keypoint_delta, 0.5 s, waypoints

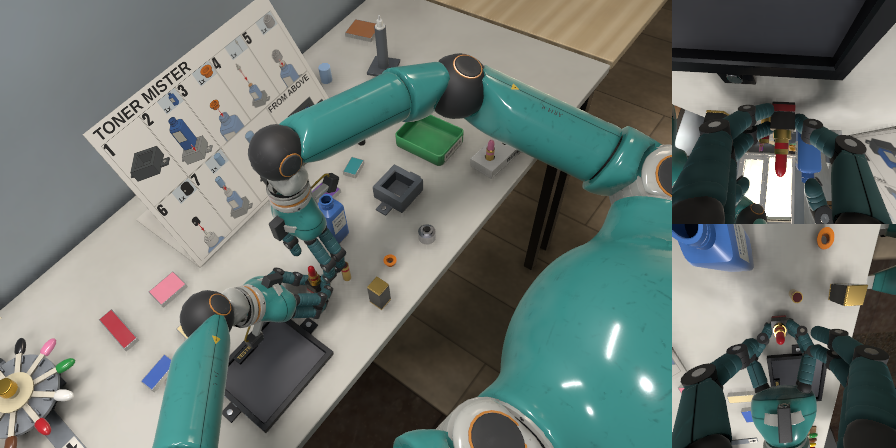R -146 771 490, 2 100 -7, 76 -6 -65, 58, tips 0 -37 145, 12 37 147, -12 38 147. L -158 842 483, 48 68 55, -76 1 65, 18, tips 0 17 145, 12 -19 146, -12 -18 146. Base. Camera 1665, -11 81 58, 99 14 0

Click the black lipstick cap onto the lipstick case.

R613506473469493493479502485t500497501i500503500m500502500 L500501500511499491489500510t500468483i500528486m500527487 B500500500
